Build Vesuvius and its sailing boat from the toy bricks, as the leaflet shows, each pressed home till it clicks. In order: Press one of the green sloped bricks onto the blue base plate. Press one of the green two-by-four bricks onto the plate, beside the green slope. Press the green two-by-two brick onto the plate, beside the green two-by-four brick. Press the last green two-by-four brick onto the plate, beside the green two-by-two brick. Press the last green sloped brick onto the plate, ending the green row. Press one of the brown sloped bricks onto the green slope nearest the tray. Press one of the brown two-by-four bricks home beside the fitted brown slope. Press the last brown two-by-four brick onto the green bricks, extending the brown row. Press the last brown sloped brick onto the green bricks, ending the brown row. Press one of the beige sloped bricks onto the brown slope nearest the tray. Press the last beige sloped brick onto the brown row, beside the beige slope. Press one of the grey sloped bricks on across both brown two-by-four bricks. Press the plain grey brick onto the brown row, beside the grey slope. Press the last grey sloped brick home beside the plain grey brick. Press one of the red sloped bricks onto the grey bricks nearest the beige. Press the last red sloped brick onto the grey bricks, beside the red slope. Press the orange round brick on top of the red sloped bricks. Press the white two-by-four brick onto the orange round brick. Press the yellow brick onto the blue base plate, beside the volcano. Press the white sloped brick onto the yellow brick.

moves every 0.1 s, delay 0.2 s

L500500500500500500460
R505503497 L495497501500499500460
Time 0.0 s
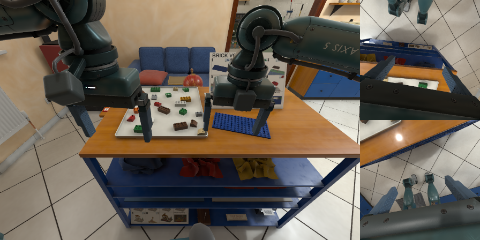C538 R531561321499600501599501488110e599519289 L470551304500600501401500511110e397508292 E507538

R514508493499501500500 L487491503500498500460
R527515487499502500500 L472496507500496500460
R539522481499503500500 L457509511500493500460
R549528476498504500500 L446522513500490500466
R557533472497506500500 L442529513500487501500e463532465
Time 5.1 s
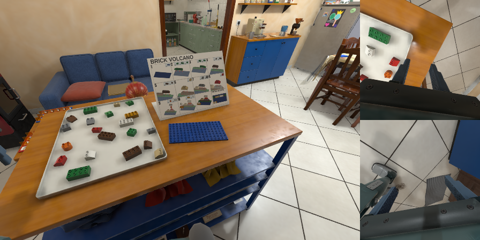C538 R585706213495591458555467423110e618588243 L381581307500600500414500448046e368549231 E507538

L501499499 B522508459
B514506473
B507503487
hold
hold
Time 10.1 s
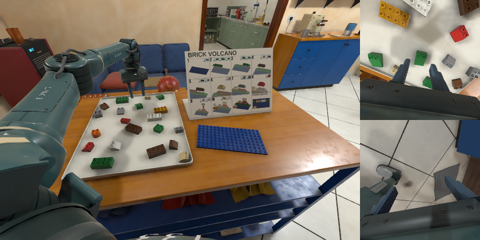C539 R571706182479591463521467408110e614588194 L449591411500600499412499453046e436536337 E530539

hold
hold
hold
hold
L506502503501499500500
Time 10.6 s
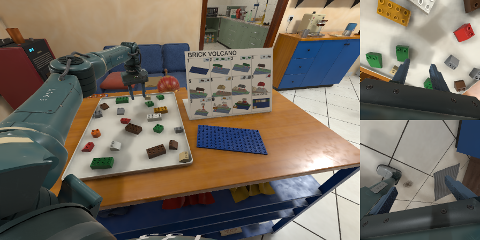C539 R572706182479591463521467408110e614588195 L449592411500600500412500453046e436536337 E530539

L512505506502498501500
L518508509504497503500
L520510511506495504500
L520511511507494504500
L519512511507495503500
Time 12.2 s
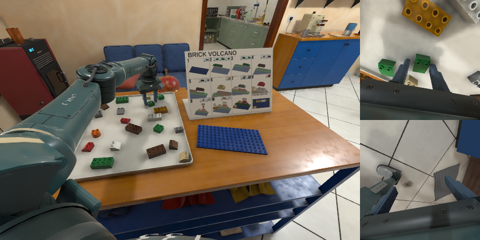C539 R572706182479591463521467408110e614588195 L462603418493599512417500445046e447542339 E530539

hold
hold
hold
L500494500
L500484500
L501470499500498500500
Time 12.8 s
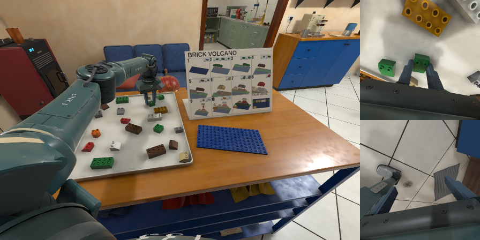C539 R572706182479591463521467408110e614588195 L462603418493599511417500445031e447542339 E530539

L504457495500495500500
L513453486500491500500
L524457474499488500500
L533470463499485500500
L540483457499482499500e486481494
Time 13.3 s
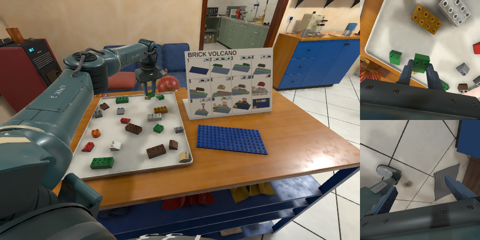C539 R572706182479591463521467408110e614588195 L465585414492599511422500437031e441530338 E530539

L544493456499481499500
L546496457499480500500
L549497459499479500500
L551496463500479500500
L553496465500480500500
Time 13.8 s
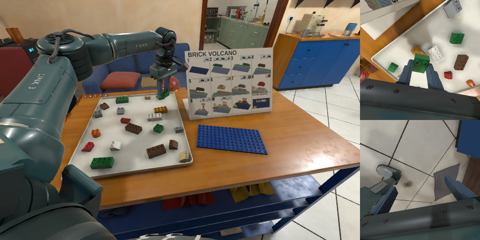C539 R572706182479591463521467408110e614588194 L487577392489599507447500415031e440523336 E530539

L555496468500482500500
L552498470500484500500
L549501473500486500500
L541505478500489500500
L532510483500493500500e526499497
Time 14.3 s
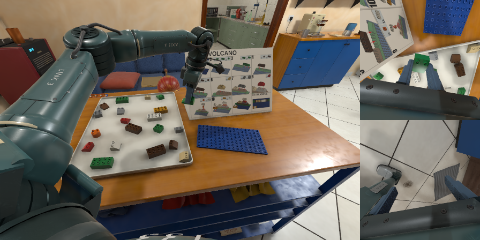C539 R572706182479591463521467408110e614588194 L514575375487599503477500403031e457521337 E530539

L521513488500496500500e517501498
L512513494500498500500
L505511498
hold
hold
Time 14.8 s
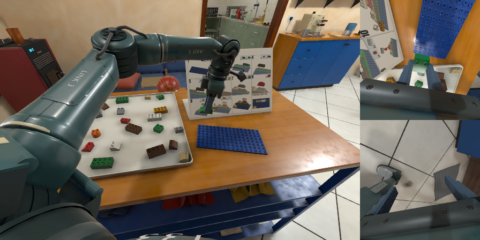C539 R572706182479591463521467408110e614588195 L527581368486599502487500401031e466523336 E530539

hold
L499508499
L499517498
L498523498501500499500
L499524498
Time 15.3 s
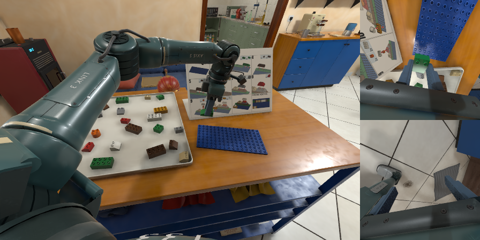C539 R572706182479591463521467408110e614588195 L527584368486599502487500401031e466524337 E530539

L499525497
L499524498500500499500
L499519499
L498514499
L500507499
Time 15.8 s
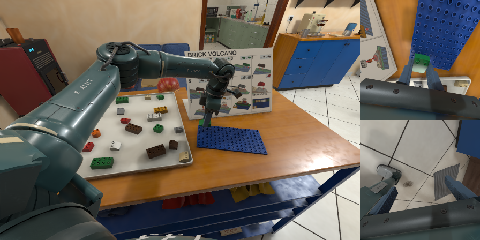C539 R572706182479591463521467408110e614588194 L526597367488599503487501401031e464530338 E530539

L500503499
hold
hold
L499503500
L498506500
L499509500501500500500
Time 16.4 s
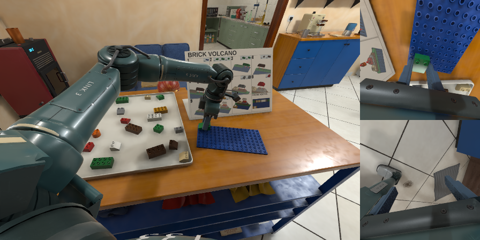C539 R572706182479591463521467408110e614588195 L526599367488599503487501401031e464531338 E530539

L500509500
L500506500
hold
hold
L500507500
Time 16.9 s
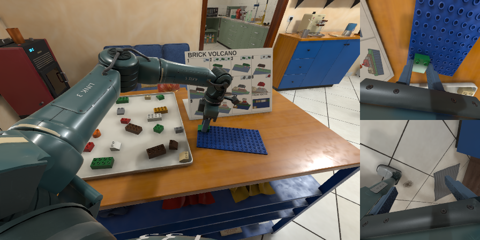C539 R572706182479591463521467408110e614588195 L526602367488599504487502401031e464532338 E530539

L499510500
L499514500499500499500
L499518500
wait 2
L499512500
L499508500
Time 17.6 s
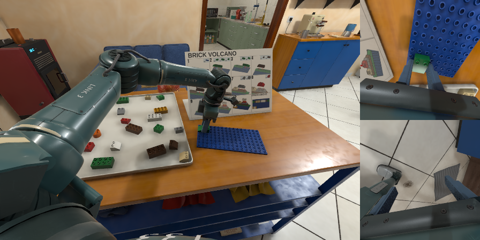C539 R572706182479591464521468408110e614588195 L526603368489599504487502401031e464533339 E530539

L499505500500500501500
L499502500
L499501500
hold
hold
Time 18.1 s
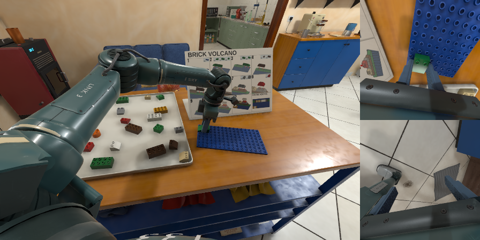C539 R572706182479591463521467408110e614588195 L526603367489599504487502401031e463533338 E530539

L500501500500500501516
hold
hold
hold
L500493500
L500482500
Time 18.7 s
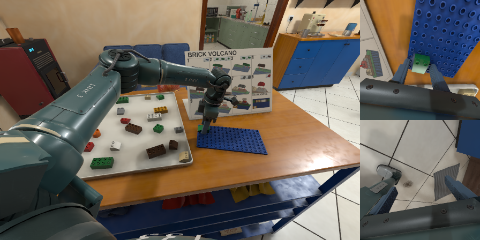C539 R572706182479591463521467408110e614588194 L526603367488599504487502401047e464533338 E530539

L493470496
L481462491499499499500
L464465483499497498500
L450476477500496498500e441483495
L441489472500496498500e433490490
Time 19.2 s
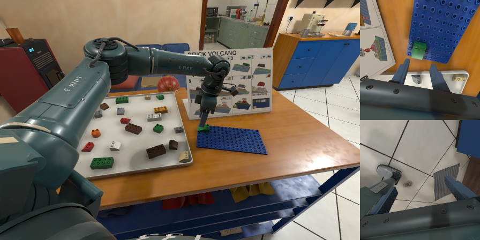C539 R572706182479591463521467408110e614588194 L518589363489599503488502401047e453525338 E530539

L439496470499496498500
L439500469498495498500
L439500470499495498500
L438500470499495497500
L438500470499495497500
